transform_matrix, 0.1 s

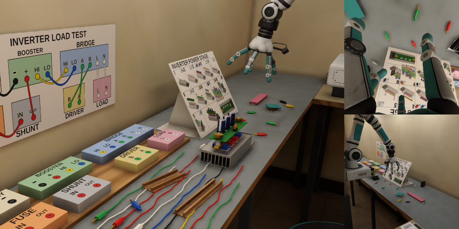R 476 28 207, 18 6 -98, 60 78 16, 158, tips 0 -110 135, 79 -26 151, 64 89 135, -64 88 135, -45 -15 147. Base. Camera 37 1657 523, 43 -85 -30, -89 -46 5
matrix: -0.779 0.601 0.177 0.476 0.619 0.783 0.062 0.028 -0.101 0.158 -0.982 0.207; gripper: 0.158; thumb: 0.000 -0.110 0.135; index: 0.079 -0.026 0.151; middle: 0.064 0.089 0.135; ring: -0.064 0.088 0.135; little: -0.045 -0.015 0.147
base: 0.000 0.000 0.000

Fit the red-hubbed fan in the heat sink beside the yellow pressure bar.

matrix: -0.851 0.491 0.187 0.497 0.510 0.857 0.070 -0.021 -0.125 0.155 -0.980 0.212; index: 0.084 -0.027 0.149; little: -0.044 -0.015 0.147
